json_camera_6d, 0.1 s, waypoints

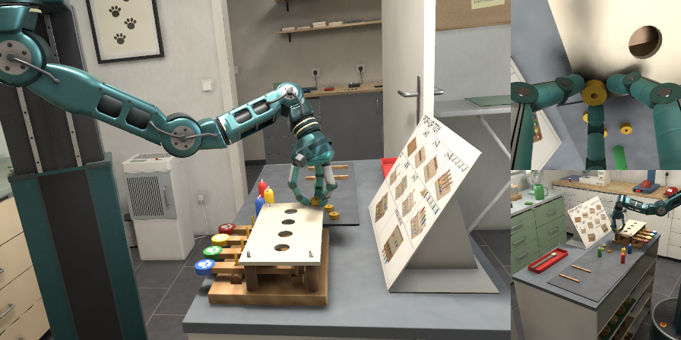R 142 68 992, 9 96 28, -60 -17 78, 27, tips 0 -22 152, 19 11 152, -18 11 152. Base. Camera 466, -10 -96 -28
{"arm": {"position": [0.142, 0.068, 0.992], "rotation": [-0.797, 0.241, -0.554, -0.597, -0.172, 0.783], "gripper": 0.027, "thumb": [0.000, -0.022, 0.152], "index": [0.019, 0.011, 0.152], "middle": [-0.018, 0.011, 0.152]}, "base": [0.000, 0.000, 0.000]}

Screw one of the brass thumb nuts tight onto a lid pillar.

{"arm": {"position": [0.142, 0.068, 0.991], "rotation": [-0.175, 0.295, -0.939, -0.979, 0.045, 0.197], "gripper": 0.020, "thumb": [0.000, -0.020, 0.152], "index": [0.016, 0.009, 0.152], "middle": [-0.014, 0.009, 0.152]}, "base": [0.000, 0.000, 0.000]}
